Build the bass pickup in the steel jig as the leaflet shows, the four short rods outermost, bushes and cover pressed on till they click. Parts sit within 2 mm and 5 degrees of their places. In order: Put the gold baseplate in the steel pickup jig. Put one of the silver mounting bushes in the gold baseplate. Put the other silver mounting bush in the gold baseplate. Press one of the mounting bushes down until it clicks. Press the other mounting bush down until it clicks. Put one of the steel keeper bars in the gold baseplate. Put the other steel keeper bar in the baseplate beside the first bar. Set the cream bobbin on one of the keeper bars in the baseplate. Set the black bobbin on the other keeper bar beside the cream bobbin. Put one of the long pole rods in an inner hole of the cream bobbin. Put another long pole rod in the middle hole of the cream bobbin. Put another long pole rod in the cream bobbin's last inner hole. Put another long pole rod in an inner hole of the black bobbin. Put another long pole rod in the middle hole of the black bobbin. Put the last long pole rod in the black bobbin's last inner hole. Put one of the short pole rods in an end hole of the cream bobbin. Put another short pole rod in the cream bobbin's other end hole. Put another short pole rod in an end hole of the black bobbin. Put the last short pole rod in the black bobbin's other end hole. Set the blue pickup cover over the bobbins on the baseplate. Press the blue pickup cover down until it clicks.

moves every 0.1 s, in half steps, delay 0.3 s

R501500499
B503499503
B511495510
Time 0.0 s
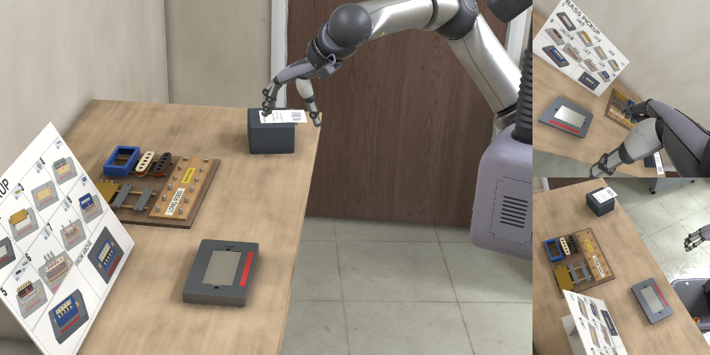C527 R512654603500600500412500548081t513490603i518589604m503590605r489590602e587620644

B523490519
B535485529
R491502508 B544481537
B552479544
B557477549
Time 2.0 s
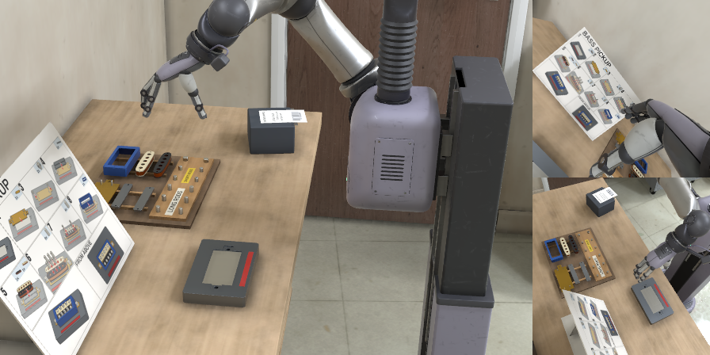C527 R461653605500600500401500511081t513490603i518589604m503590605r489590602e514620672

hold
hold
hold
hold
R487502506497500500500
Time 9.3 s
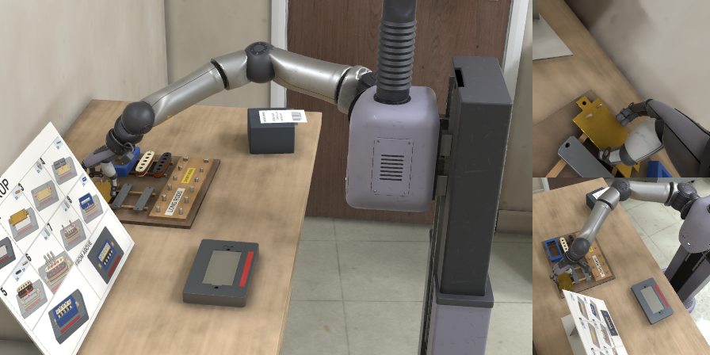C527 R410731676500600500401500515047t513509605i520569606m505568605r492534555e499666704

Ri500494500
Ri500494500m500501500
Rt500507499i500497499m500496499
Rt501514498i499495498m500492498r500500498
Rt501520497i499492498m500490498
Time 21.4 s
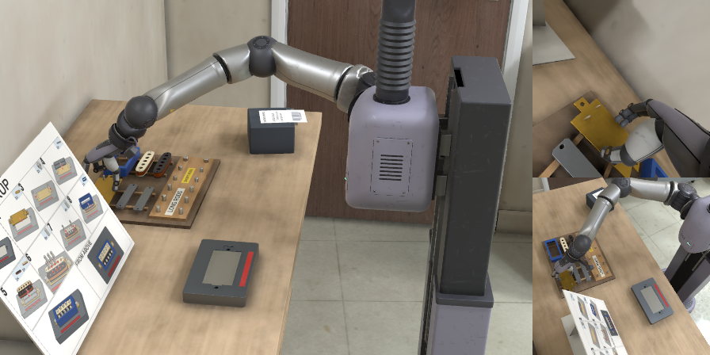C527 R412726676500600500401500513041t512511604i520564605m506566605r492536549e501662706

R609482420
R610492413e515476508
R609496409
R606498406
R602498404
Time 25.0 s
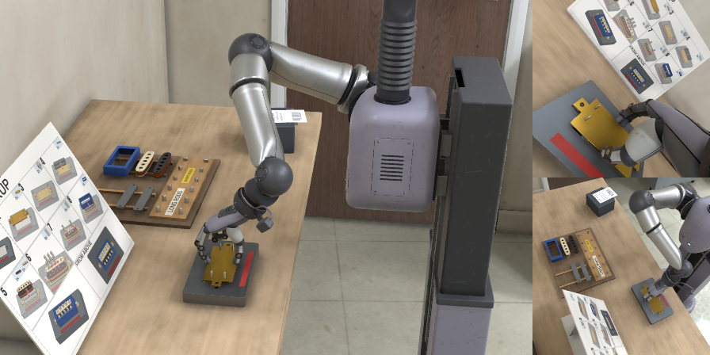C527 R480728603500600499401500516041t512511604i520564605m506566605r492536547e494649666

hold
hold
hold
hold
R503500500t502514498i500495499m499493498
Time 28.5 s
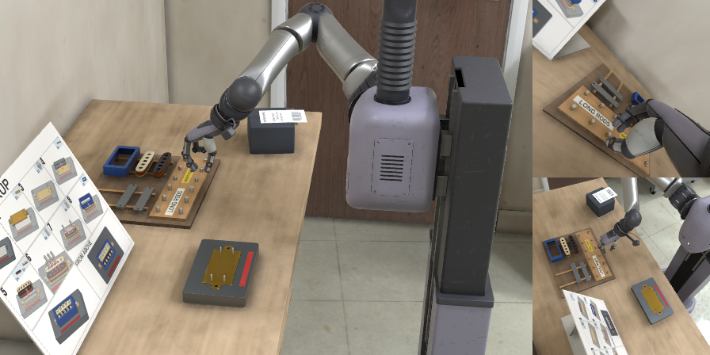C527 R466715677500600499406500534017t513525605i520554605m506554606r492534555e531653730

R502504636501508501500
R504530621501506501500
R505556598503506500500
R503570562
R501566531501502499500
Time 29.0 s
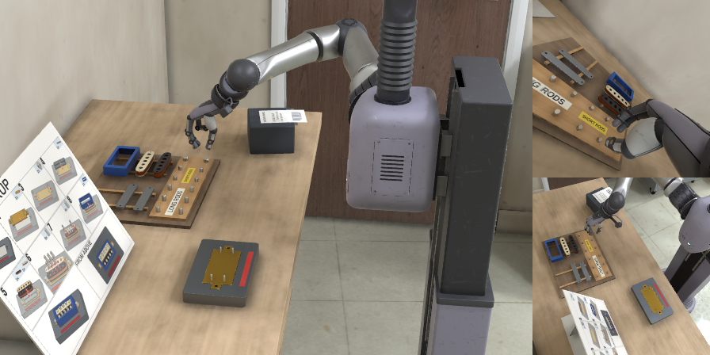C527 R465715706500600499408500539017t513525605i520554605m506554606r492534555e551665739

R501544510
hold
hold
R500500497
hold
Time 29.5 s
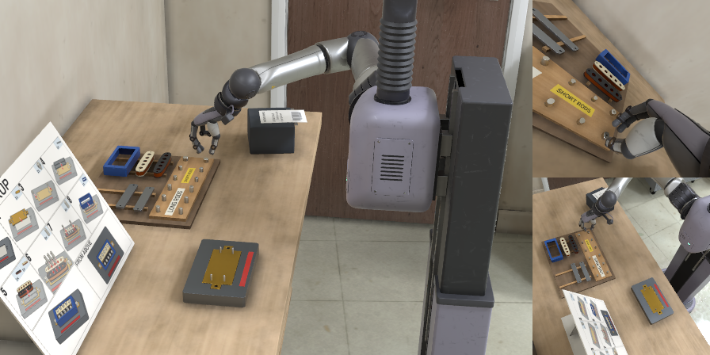C527 R466727719500600500409500542017t513525605i520554605m506554606r492534555e557672740

hold
hold
hold
R497500497
hold
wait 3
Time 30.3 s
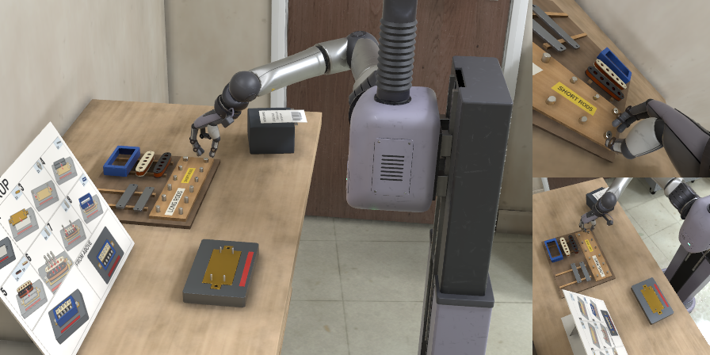C527 R466728719500600500409500542017t513525605i520554605m506554606r492534555e556672740

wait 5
R501512499
R501526499
R501526499
hold
hold
hold
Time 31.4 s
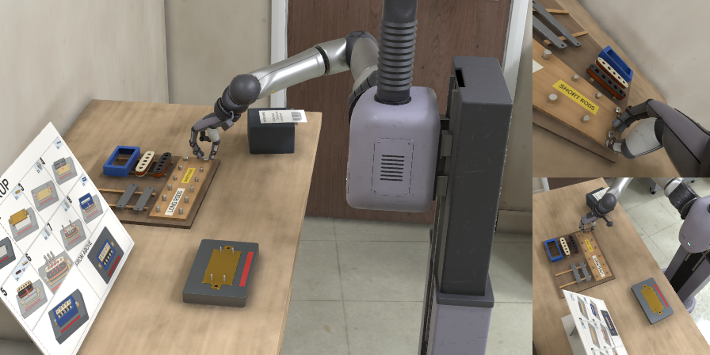C527 R466730719500600500409500542017t513525605i520554605m506554606r492534555e556672740

hold
Rt500506500i500495500m500494500
hold
Ri500494500m500494500
Rt500505500i500494500m500494500
Rt500501500i500494500m500494500
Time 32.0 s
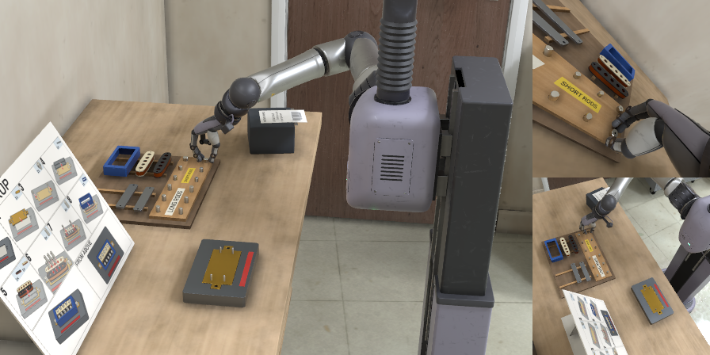C527 R466731719500600500409500542013t513527605i520552606m506552606r492534555e555672740

Rt500502499i500497499m500498499
Rt501507497m499498498r500500499
Rt501512496i499497498m499497497r500500497
hold
Rt501509497
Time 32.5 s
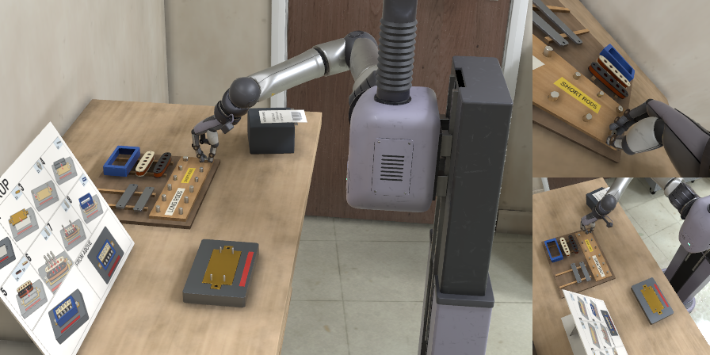C527 R466731719500600500409500542006t513528605i520546606m506547606r492534555e555672740

Rr500500498
Ri499495498r500500498
hold
Rr500500498
R499496499
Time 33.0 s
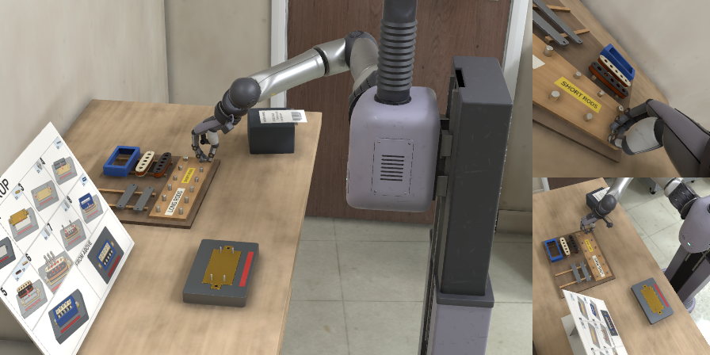C527 R466731719500600500409500542003t513531604i520547605m505547605r492534552e555672740

R500480497
R499458496t501508498r500501498
R499430482500498500500
R496412463500496500500
R492420429500494500500
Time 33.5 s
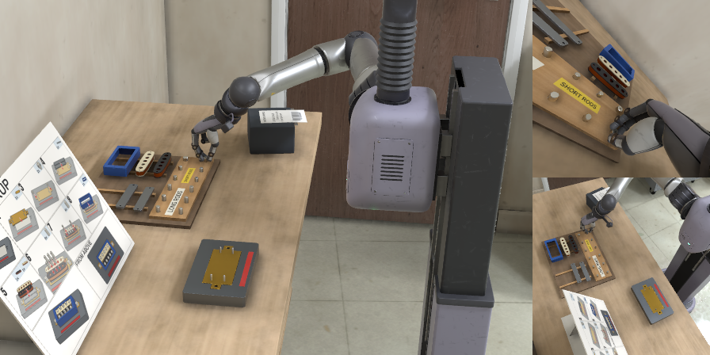C527 R466730719500600500409500542003t513531604i520547605m505547605r492534550e555672740

R489440396500492500500r500501499
R490468374500490500500e426444481
R491484362500488500500e416440473
R497496360500488500500e411440465
R501500358500488500500e406442456
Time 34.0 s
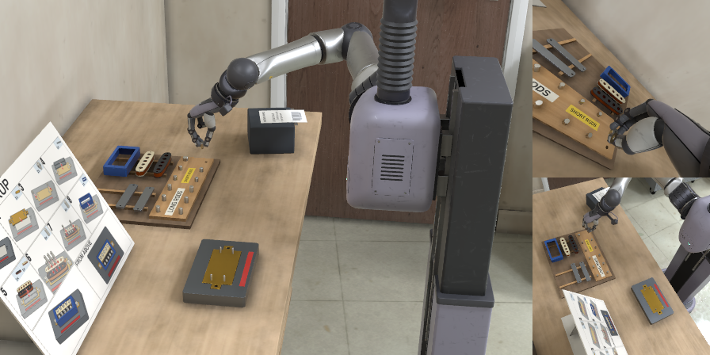C527 R465716707500600500408500538003t513531604i520547605m505547605r492535548e552666739

R510500359500488500500
R515500356500486500500
R521500359500486500500
R528500361500486500500
R532500363499486499500
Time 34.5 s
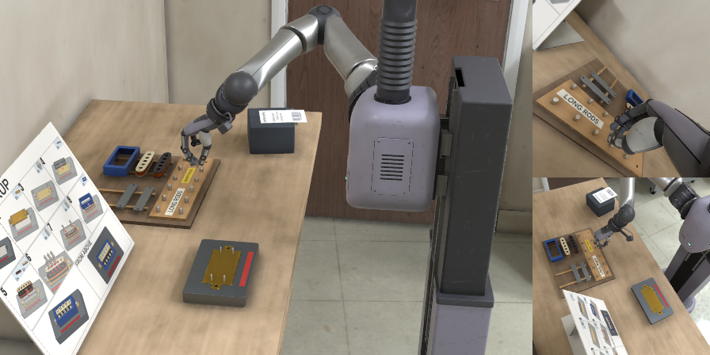C527 R464715679500600500405500531003t513531604i520547605m505547605r492536547e534654732

R538498363497488500500e421472413
R545498365499488501500e425478406
R549498366500488500500
R554500370500488500500
R557504372499490499500
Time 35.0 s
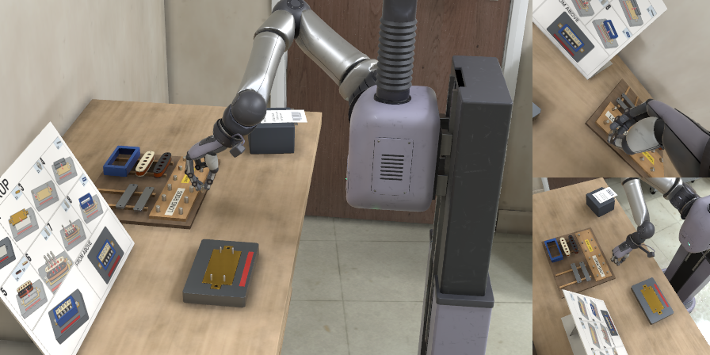C527 R470715651500600500402500522003t513531604i520547605m505547605r492536547e515645716

R555524385499492499500
R548546405500494500500
R533560435500494500500
R517558465
R508542488
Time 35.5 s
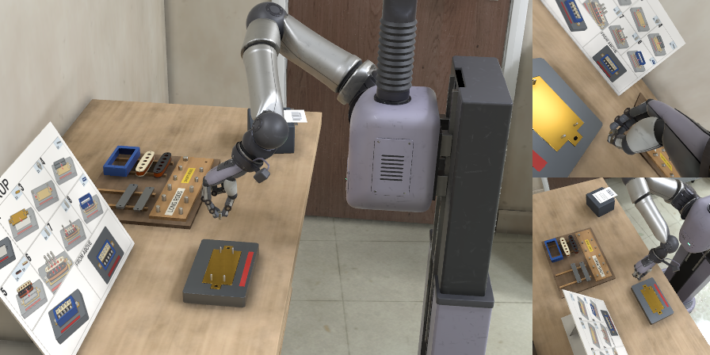C527 R480717625500600500401500515003t513531604i520547605m505547605r492536547e502641694

hold
hold
hold
hold
hold
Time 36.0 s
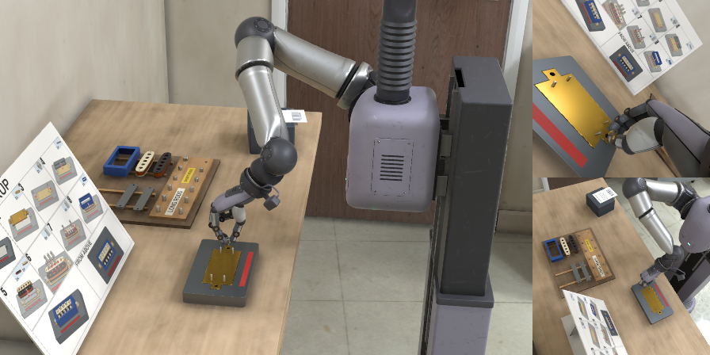C527 R483726619500600500401500513003t513531604i520547605m505547605r492536547e497645682

hold
hold
hold
R500500500
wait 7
R503500500501500504500
R503504500503500506500
hold
R501506499503500503500
R501506499e494510497
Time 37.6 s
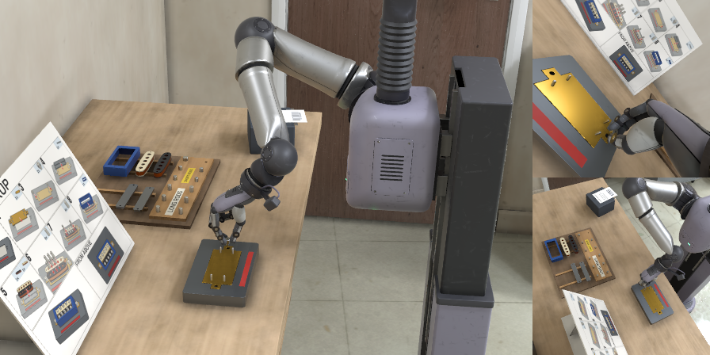C527 R483726620499600500401499512003t513531604i520547605m505547605r492536547e497646682

R501506499
R501506499
R501508499
hold
R500506500
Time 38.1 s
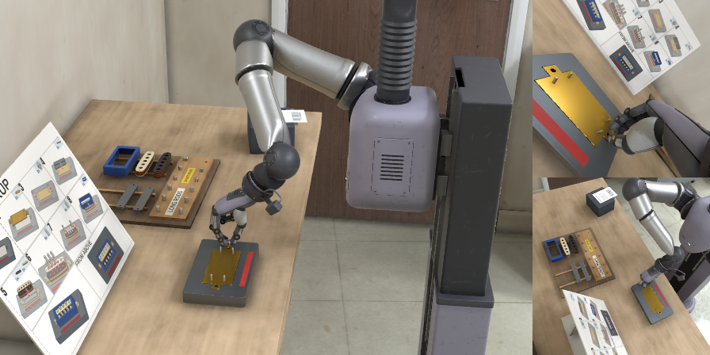C527 R483728620498600502401498512003t513531604i520547605m505547605r492536547e496647681

hold
hold
hold
R501498499t501507498m500498500
R501496499t500502500i499499500m500499500
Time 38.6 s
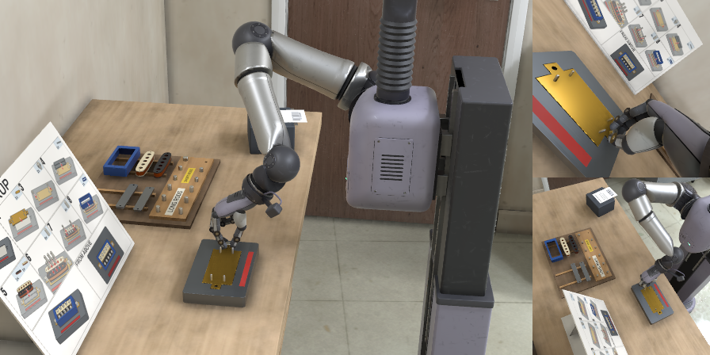C527 R483729620498600502401497512003t513531604i520547605m505547605r492536547e495648680

Rt500499500i500501500m500501500
R500492500t500498500i500502500m500502499
R500476500t500497500i500503500m500503500
R497456503t500496500i500504500m500504500
R488434519t500496500i500505500m500504500r500499504
R473424541i500504500
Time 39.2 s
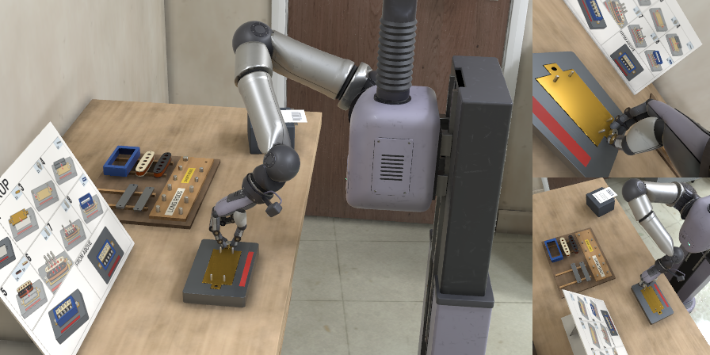C527 R483728620498600502401498513007t512529605i520548605m505549605r492536547e495647680

R453438573m500502500r500499504
R439462596r500499505
R432484616499500499500e556514624
R433494623e561526623
R441498629r500500502e569532618
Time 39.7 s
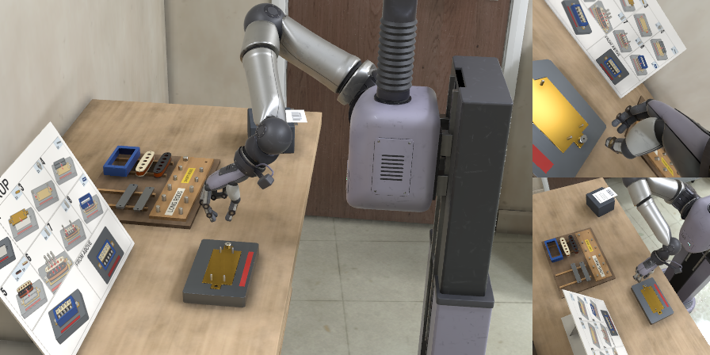C527 R478716627498600502401497512016t512525605i520554605m505553605r492535551e501641690

R448498631e577534608
R457500634
R462500634500502500500
R469500636
R474498637
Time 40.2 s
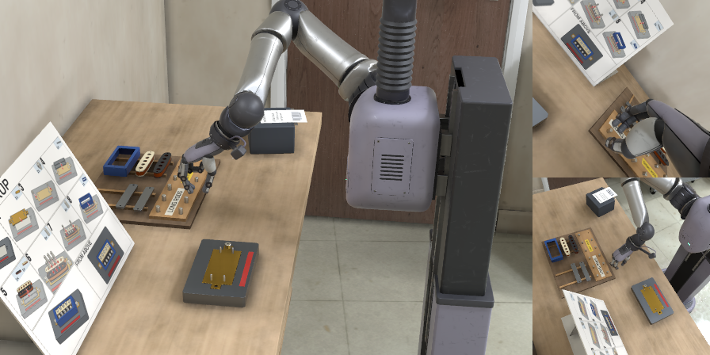C527 R466715653498600501401498512016t512525605i520554605m505554605r492534555e514645715

R476498638499500499500
R478498639
R478500639
R478500639501500499500
R478500639
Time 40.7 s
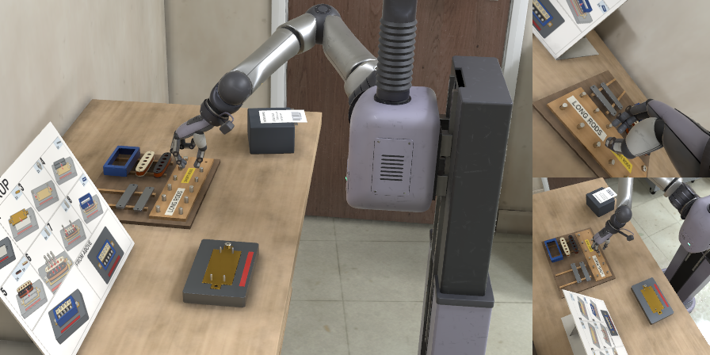C527 R460715682499600500401499513016t512525605i520554605m505554605r492534556e533653731

R479506635
R483530621
R485556600
R491568565
R496564534
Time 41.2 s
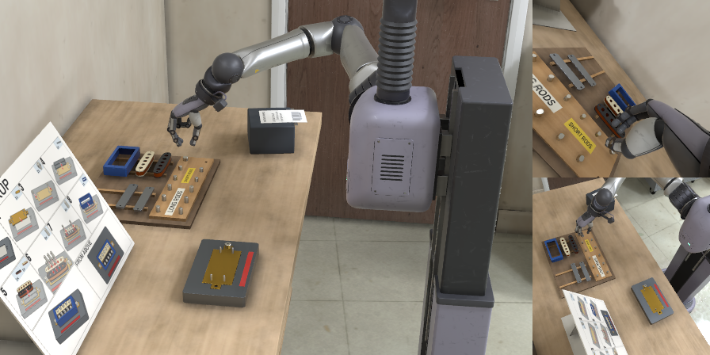C527 R455715710500600500401500513016t512525605i520554605m505554605r492534556e547662737

R498542510
R500522500
hold
hold
hold
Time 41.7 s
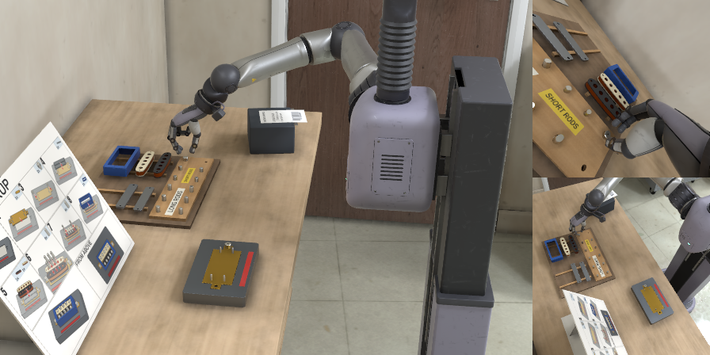C527 R454727721500600500401500513016t512525605i520554605m505554605r492534556e548665738

hold
hold
hold
R500498497
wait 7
R500514497e494508500
R500526497e494508500
R500526497e494506500
Re497504500
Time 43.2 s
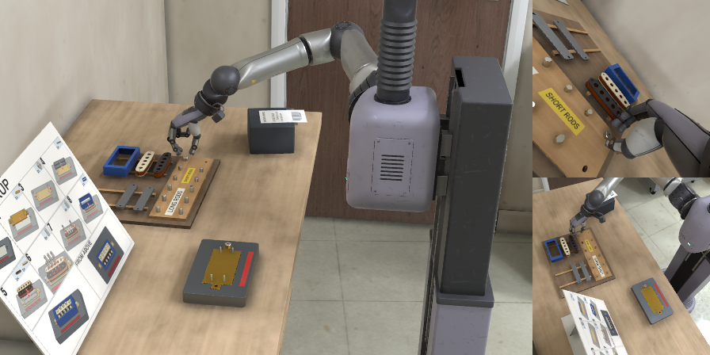C527 R454728721500600500401500513016t512525605i520554605m505554605r492534556e547665738

hold
R501500499
hold
hold
hold
Rt500505500i500495500m500496500
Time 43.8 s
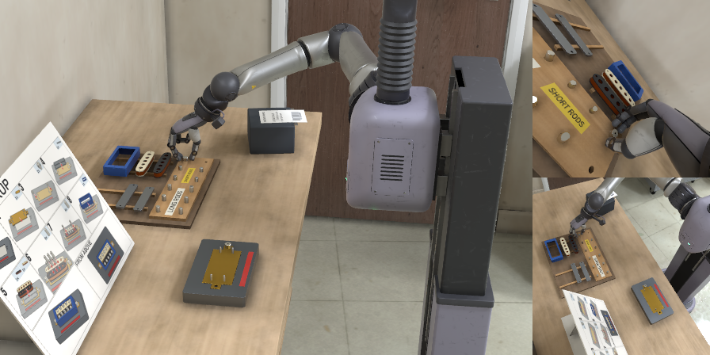C527 R454731721500600500401500513016t512525605i520554605m505554605r492534556e547667738

Rt500506500i500494500m500495500
hold
R499500499t500506500i500494500m500495500
Rt500503500i500494500m500495500
Rt500501500i499499500m500495500
Rt501507498i499497499m500499499r500500499
Rt501512496i498496498m500498498r500500497
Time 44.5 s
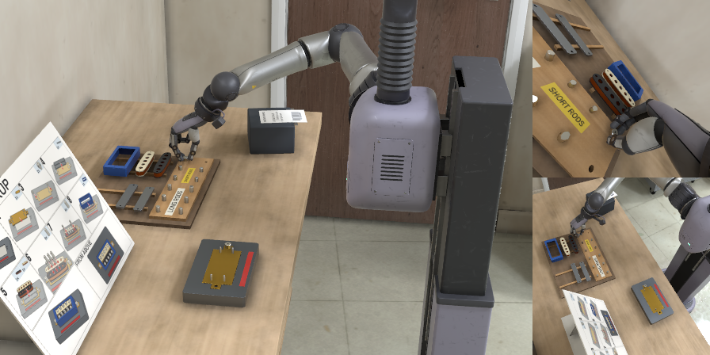C527 R454731721500600500401500513007t512529605i521549606m505549605r492534556e547667738

Ri499495498
Rt501512496i499494498m500496498
Rr500500498
Rr500500498
hold
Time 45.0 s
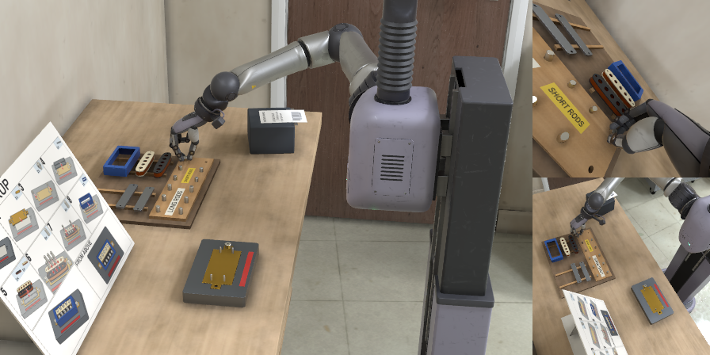C527 R454731721500600500401500513004t512531605i520547606m505547605r492534553e547667738

Ri498494498m500496498r500500498
hold
R500488497
R500468497r500501498
R502438487
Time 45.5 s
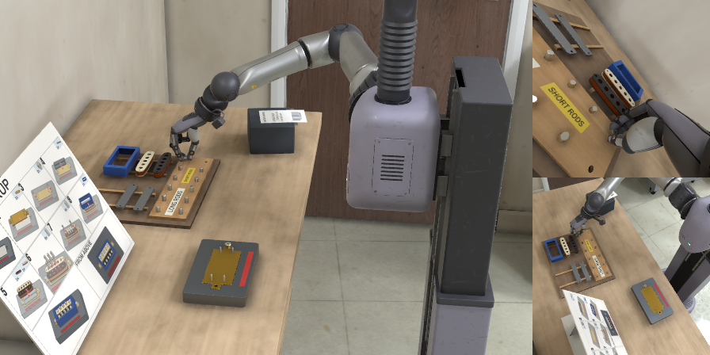C527 R454731721500600500401500513003t512531605i521547606m505547605r492534551e547667738

R506412468500498500500
R513412434500496500500
R520432400500494500500t501510497i498493497r500501499
R526460374500492500500
R528482358500492500500
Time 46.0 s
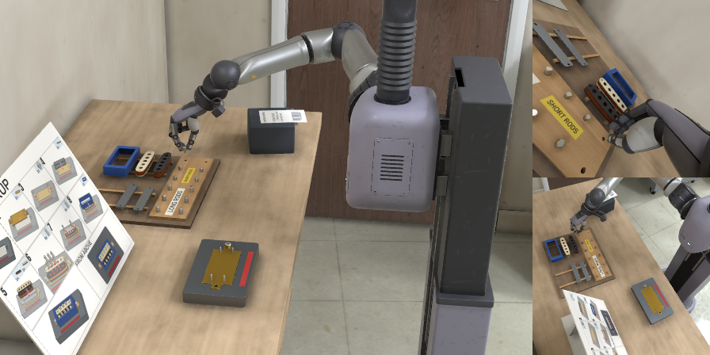C527 R454722719500600500401500512003t512531605i520547606m505547605r492535548e548666738

R530494354500490500500
R530498351500490500500e439462474
R530498351499490499500
R530500351499490499500
R530500351500490500500
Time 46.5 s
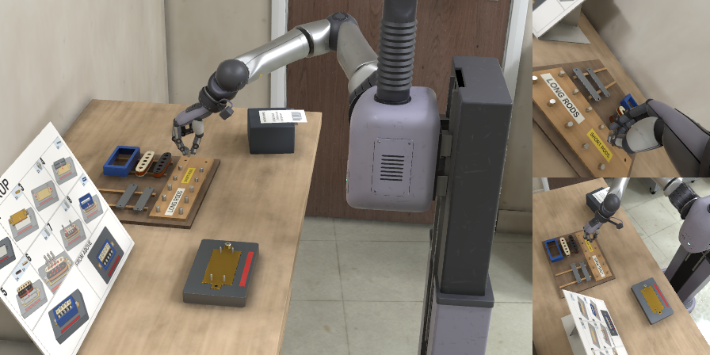C527 R459715693499600500400499507003t512531605i520547606m505547605r492536547e544660736

R530500351500488500500
R531500350500488500500e406456420
R533500351500488500500e407464412
R531498353500488500500e410470401
R531498353500488500500e416474393
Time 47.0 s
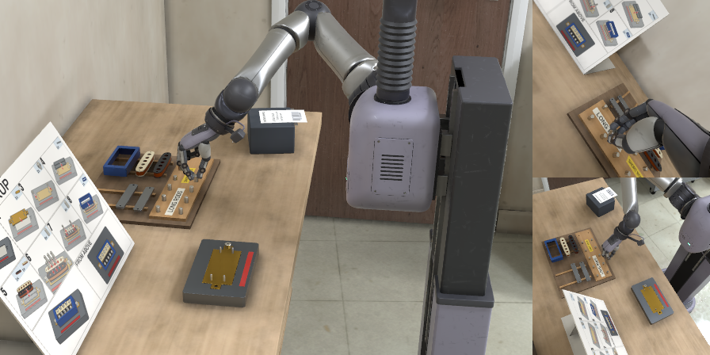C527 R464715663500600501400500500003t512531605i520547606m505547605r492536547e527650727

R530498351499490499500
R530498351497490500500
R531500350499490501500
R531500350499490501500
R533500351500490500500e458502365
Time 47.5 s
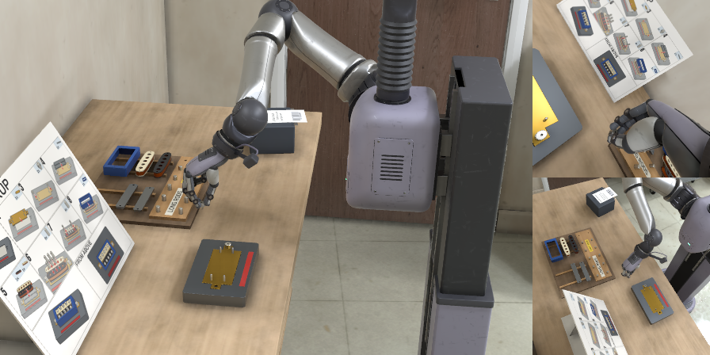C527 R470715633500600501400500492003t512531605i520547606m505547605r492536547e509643707

R531500353500492500500e470510365
R529512360500492500500
R527532370
R522552399499494501500
R514562438
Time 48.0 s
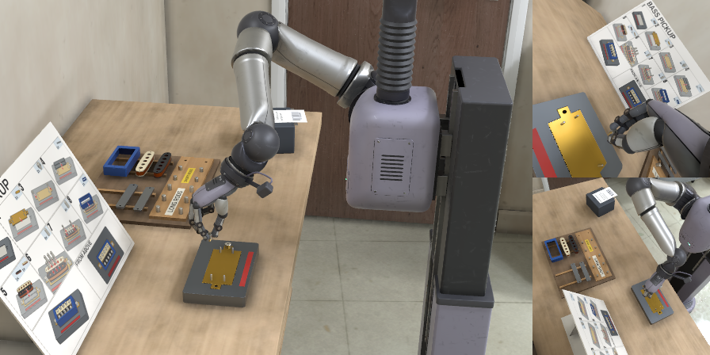C527 R476715603500600501401500485003t512531605i520547606m505547605r492536547e498642679

R507554472
hold
R501514499
hold
hold
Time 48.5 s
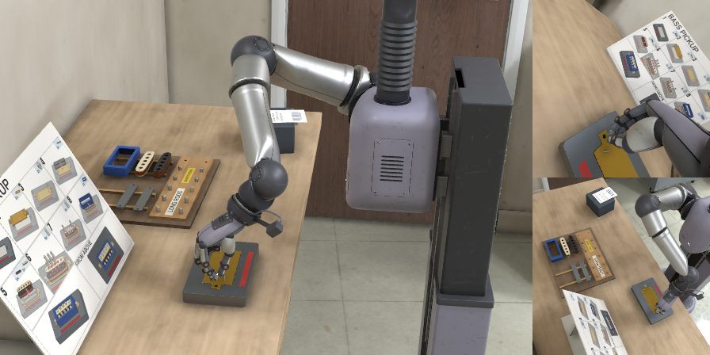C527 R479725586499600501402500483003t512531605i520547606m505547605r492536547e495648659

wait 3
R500500503
hold
hold
Rr500500499
Ri499494499
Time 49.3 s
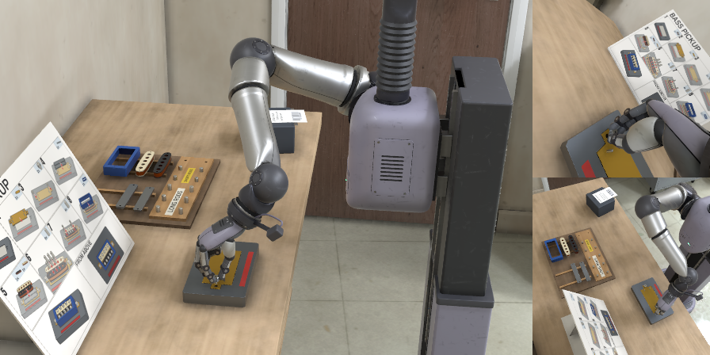C527 R479726586499600500402499482003t512531605i520547606m505547605r492536547e495649659

hold
hold
hold
hold
hold
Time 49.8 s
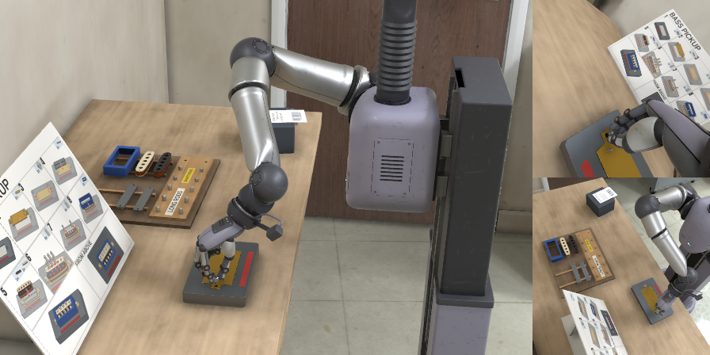C527 R479726587499600500402499482003t512531605i521547606m505547605r492536547e495649659

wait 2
R501500501499500501500
R503502503496500504500
R503504503
R503504503
R503506500
R501506499
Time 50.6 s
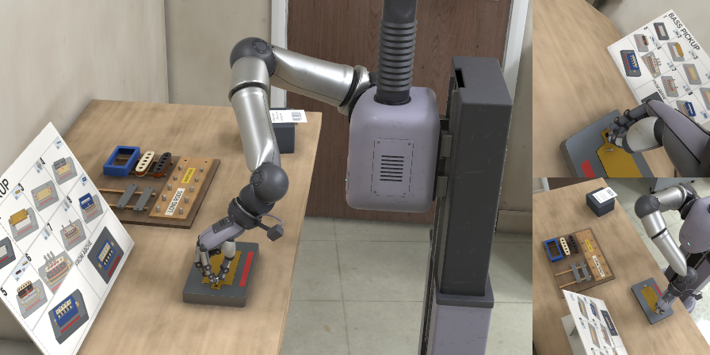C527 R479726587498600499402498483003t512531605i521547607m505547605r492536547e495649659

R501506499
R500506500i498493497m500496499
R500506500
R500506500
hold
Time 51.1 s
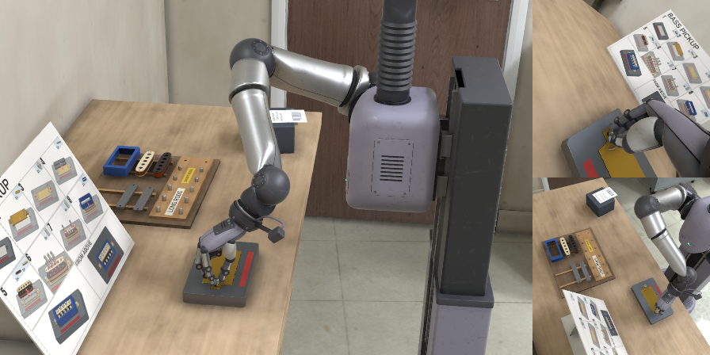C527 R479728587497600498402497483003t512531605i521547607m505547605r492536547e495649659

hold
R501500501
R501496501
R501492501
R500490500
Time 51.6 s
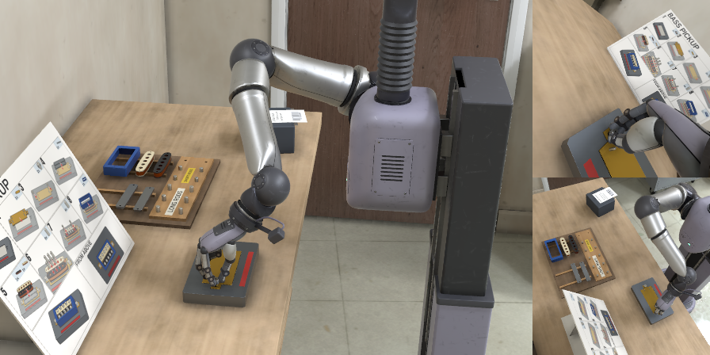C527 R479728587497600498402497482003t512531605i521547606m505547605r492536547e495649659

hold
R501494499
hold
hold
hold
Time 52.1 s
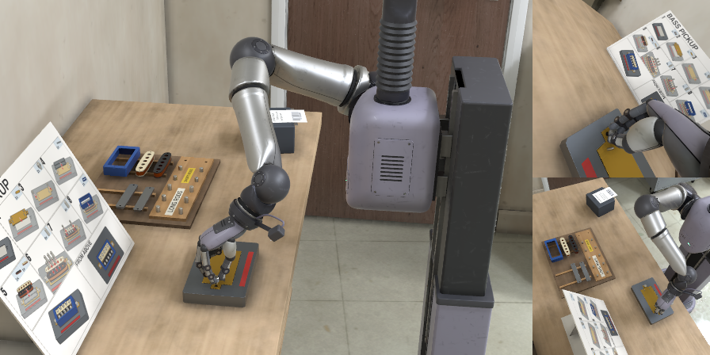C527 R479727587498600498402497482003t512531605i521547606m505547606r492536547e495649660

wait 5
R500500500503500503500
R500500500505500506500
R500502497
R500504497
R501506499
R500506500
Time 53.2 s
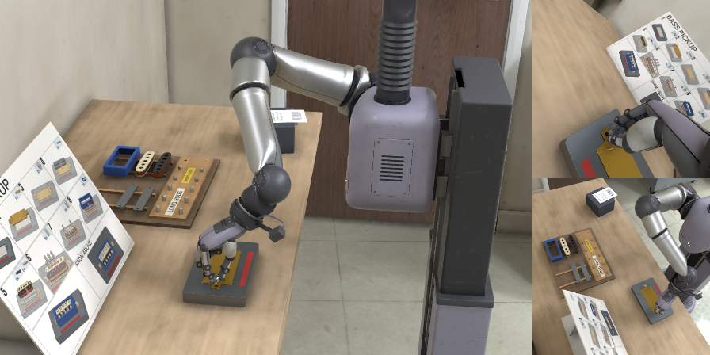C527 R479727587496600500402496482003t512531605i521547606m505547606r492536547e495648659

R501506501
R500506500
hold
hold
Rt502510497
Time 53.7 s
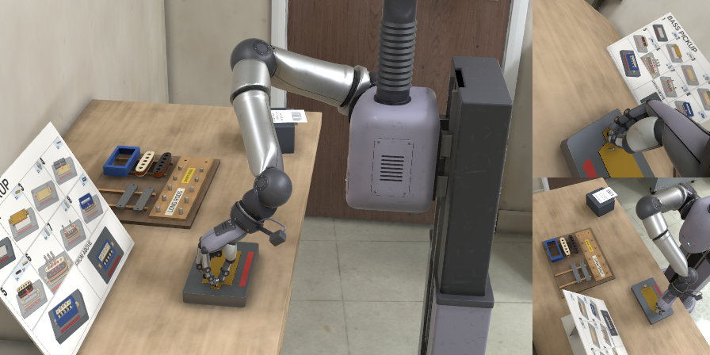C527 R479728587495600500402495482003t512531605i521547606m505547606r492536547e495649657

R501504501
hold
hold
R500500500500500500500
R500496500
